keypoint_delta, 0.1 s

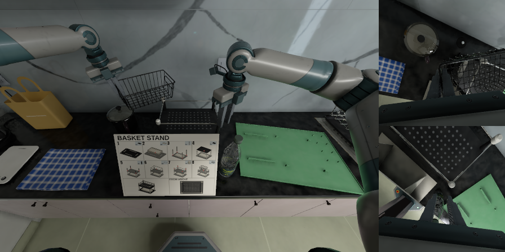R 144 405 412, 0 100 0, 82 -1 58, 30. L -319 380 560, 14 99 8, 86 -16 49, 5. Base. Head 0 46. Camera 1529, 0 72 69, 100 0 0

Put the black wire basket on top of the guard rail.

R500500500501500499501500499 L569491509501501492508500502 B500500500 E499500
